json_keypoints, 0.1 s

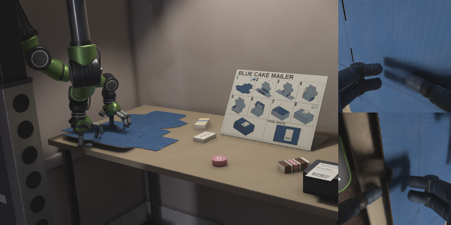R 286 8 798, 53 1 -85, 85 0 53, 34, tips 0 -26 130, 12 25 131, -12 25 131. L 482 26 793, 7 -48 -87, 5 88 -48, 32, tips 0 24 127, 12 -25 130, -12 -25 130. Base. Camera -941 -1448 1423, 74 62 -26, 62 -78 -7
{"right": {"points": [222.2, 7.1, 899.7, 263.1, 7.7, 783.7, 308.8, 7.7, 812.4], "thumb": [0.0, -26.1, 129.7], "index": [11.5, 25.0, 130.7], "middle": [-11.5, 25.0, 130.7]}, "left": {"points": [473.2, 83.6, 897.7, 482.8, 48.5, 780.4, 480.4, 3.3, 805.1], "thumb": [0.0, 23.7, 127.2], "index": [11.5, -24.9, 130.5], "middle": [-11.5, -24.9, 130.5]}, "base": [0.0, 0.0, 0.000]}

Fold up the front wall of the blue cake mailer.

{"right": {"points": [241.7, -6.8, 903.7, 281.1, 8.7, 788.3, 327.3, 4.9, 816.2], "thumb": [0.0, -25.8, 129.7], "index": [11.5, 24.7, 130.8], "middle": [-11.5, 24.7, 130.8]}, "left": {"points": [468.5, 85.2, 883.6, 477.4, 58.4, 761.0, 474.0, -7.1, 798.3], "thumb": [0.0, 47.4, 135.3], "index": [11.5, -24.6, 130.6], "middle": [-11.5, -24.6, 130.6]}}
